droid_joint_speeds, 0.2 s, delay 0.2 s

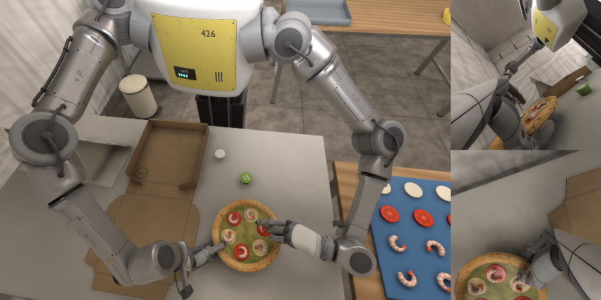R joints 85 17 -119 61 -29 48 -104, 547 143 899, -59 70 -41, 26 -31 -91, 8, tips 16 35 134, 25 59 136, 6 61 135, -11 62 131. L joints 17 57 -43 73 -28 82 61, 466 281 916, -7 -74 -67, 7 66 -74, 53, tips 11 -3 134, 17 -98 136, 6 -47 80, -11 -44 71. Torso joints 812. Base. Camera 641 202 1603, -53 -14 -84, -21 98 -3

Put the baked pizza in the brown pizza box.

[-0.02, -0.01, -0.01, -0.02, 0.01, -0.01, -0.02, 1.00, 0.000, 0.000, 0.000, 0.000, 0.000, 0.000, 0.000, 0.000, 0.000, 0.000, 0.000, 0.000, -0.01, -0.02, 0.01, -0.03, -0.02, 0.02, -0.01, 0.50, 0.000, 0.000, 0.000, 0.000, 0.000, 0.000, 0.000, 0.000, 0.000, 0.000, 0.000, 0.000, 0.058, 0.000, 0.000, 0.00]
